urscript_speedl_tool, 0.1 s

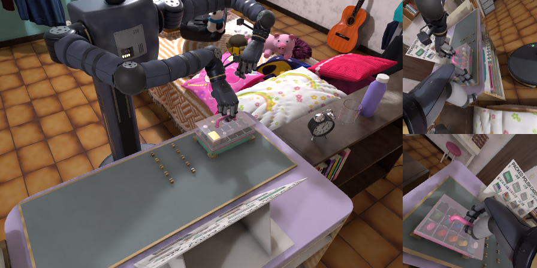R 112 704 853, -2 100 -4, 53 -2 -85, 8, tips 14 34 124, 23 57 125, 6 57 126, -10 43 56, -22 42 51. L 197 670 1093, 0 100 0, 54 0 84, 24, tips 15 -27 124, 24 -66 125, 6 -66 125, -10 -40 66, -21 -39 60. Base. Camera 831, 2 68 73, 100 -3 0

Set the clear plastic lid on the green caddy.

speedl(in_tool([0.000, 0.000, 0.000, 0.00, 0.00, 0.00]), a=5) # right
rq_move(255) # right
set_thumb([0.000, 0.000, 0.000]) # right
set_index([0.000, 0.000, 0.000]) # right
set_middle([0.000, 0.000, 0.000]) # right
set_ring([0.000, 0.000, 0.000]) # right
set_little([0.000, 0.000, 0.000]) # right
speedl(in_tool([0.000, 0.000, 0.000, 0.00, 0.00, 0.00]), a=5) # left
rq_move(191) # left
set_thumb([0.000, 0.000, 0.000]) # left
set_index([0.000, 0.000, 0.000]) # left
set_middle([0.000, 0.000, 0.000]) # left
set_ring([0.000, 0.000, 0.000]) # left
set_little([0.000, 0.000, 0.000]) # left
set_base([0.000, 0.000, 0.00])
